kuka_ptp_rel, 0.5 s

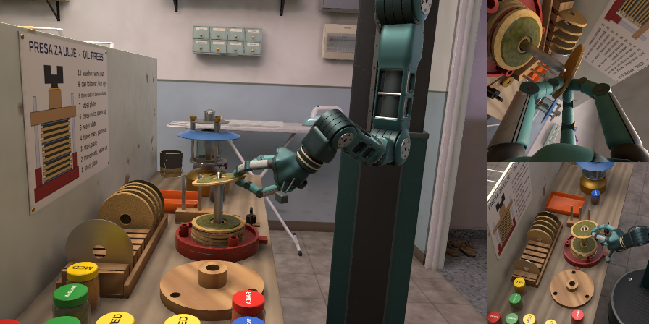R joints 29 -7 117 -34 -95 62, 269 -327 158, -15 -96 -23, -3 -23 97, 5, tips 0 -16 153, 7 4 151, -7 4 150. Torso joints 739. Base. Camera 1172 -85 374, -95 -25 -20, -26 96 4

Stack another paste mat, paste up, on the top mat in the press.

PTP_REL {A1 2.20, A2 -0.17, A3 -10.71, A4 4.47, A5 8.42, A6 4.30}
GRIP(0.0)
SET_thumb({thumb_x -1.0, thumb_y -11.9, thumb_z 7.0})
SET_index({index_x 2.1, index_y 6.1, index_z 3.7})
SET_middle({middle_x -3.0, middle_y 6.0, middle_z 4.0})
